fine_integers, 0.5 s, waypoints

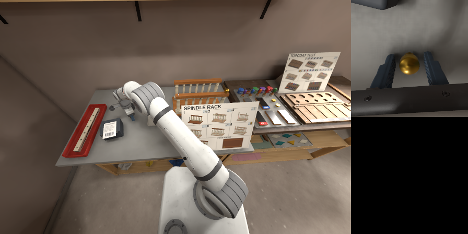R 513 524 16, 0 0 -100, 78 63 0, 42. Base. Camera -1 156 706, 62 5 -79, 8 -100 0
51303,52385,1582,-13547,-28340,-27,4247,0,0,0

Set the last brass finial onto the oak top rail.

51322,52405,1620,-13549,-28339,-25,0,0,2,-1
